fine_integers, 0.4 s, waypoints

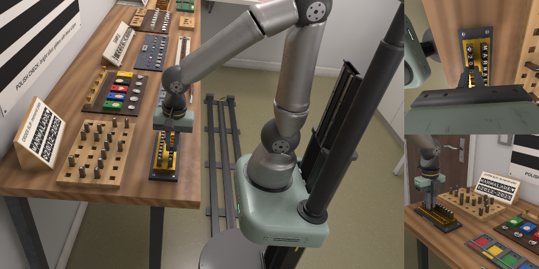R 362 19 60, 0 0 -100, 100 -1 0, 11. Base. Camera 351 772 687, -8 -79 -60, -99 1 11
36245,1865,5974,-22299,-22084,53,1085,0,0,0

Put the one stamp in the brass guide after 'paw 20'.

36236,1865,4992,-22302,-22084,46,2585,3,-21,0
